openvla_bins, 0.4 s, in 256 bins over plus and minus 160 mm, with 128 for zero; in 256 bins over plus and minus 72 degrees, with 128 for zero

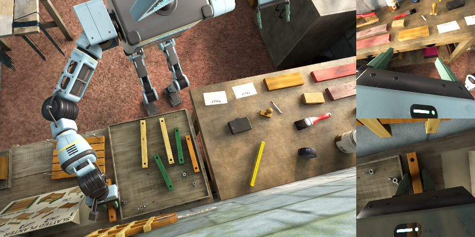R -277 362 860, 8 69 71, -97 23 -12, 32. L 458 -460 1003, 24 92 30, -93 14 33, 110. Base. Camera 964, 3 -33 -94

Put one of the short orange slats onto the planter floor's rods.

128 129 128 128 128 128 1 128 128 128 128 128 128 255 128 128 128
